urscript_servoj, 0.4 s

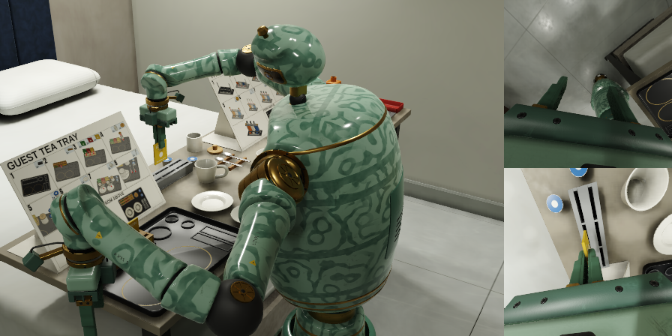R joints 117 38 -120 67 -98 91 101, 623 -326 128, 1 0 -100, -97 24 -1, 4. L joints -35 75 69 113 149 -149 93, 329 531 198, 0 0 -100, 38 -93 0, 70. Torso joints 242. Base. Camera -199 1261 903, 28 -85 -44, -95 -31 0
servoj([2.0493, 0.6613, -2.0960, 1.1706, -1.7049, 1.5825, 1.7616]) # right
rq_move(246) # right
servoj([-0.6043, 1.3062, 1.1956, 1.9807, 2.6059, -2.5942, 1.6242]) # left
rq_move(93) # left
set_torso([0.242])
set_base([0.000, 0.000, 0.0000])

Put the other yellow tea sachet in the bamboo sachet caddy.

servoj([2.1784, 0.6752, -2.0776, 1.4784, -1.7044, 1.6020, 2.0255]) # right
rq_move(255) # right
servoj([-0.6031, 1.3062, 1.1937, 1.9808, 2.6043, -2.5930, 1.6233]) # left
set_base([0.000, 0.000, 0.0001])
